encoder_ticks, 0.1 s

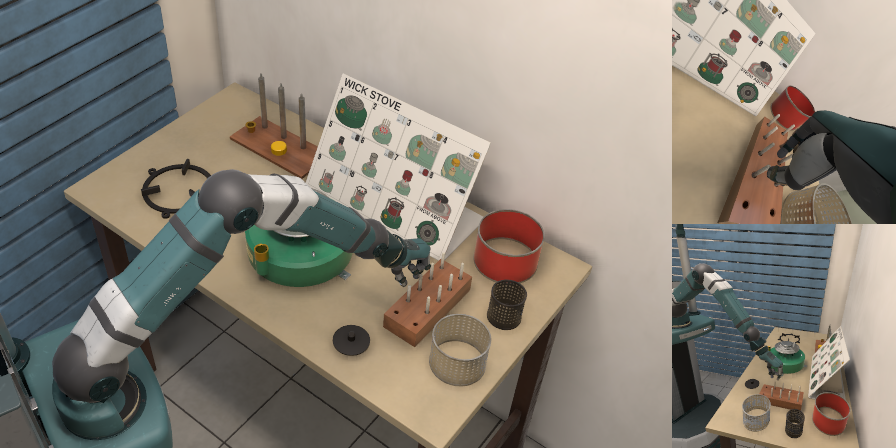R joints -4 47 91 2 0, 723 60 121, 6 0 -100, 100 7 6, 7, tips 16 31 125, 15 63 125, 6 43 74. Torso joints 667. Base. Camera -6 -870 1427, 36 61 -70, 86 -51 0
2003,2578,3081,2074,2046,7,16,31,125,15,63,125,6,43,74,667,0,0,2048

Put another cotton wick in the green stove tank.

2003,2598,3078,2056,2047,8,15,30,124,15,63,125,6,43,74,667,0,0,2048
